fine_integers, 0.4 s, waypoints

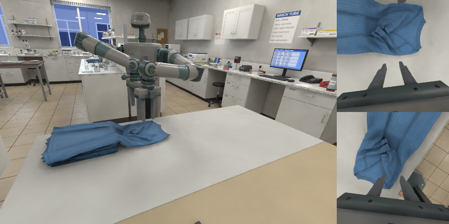R 508 104 176, 0 0 -100, -54 -84 0, 52. L 698 246 186, 0 -1 -100, -76 65 -1, 46. Base. Camera 1466 484 555, -91 -15 -38, -18 98 4
50824,10354,17596,30107,-8841,-17,5207,69817,24554,18605,13137,-28512,109,4616,0,0,0

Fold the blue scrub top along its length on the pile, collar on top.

54028,10729,14214,30985,-5133,-30,5207,71240,24433,18210,19815,-24352,80,4616,-15,19,5
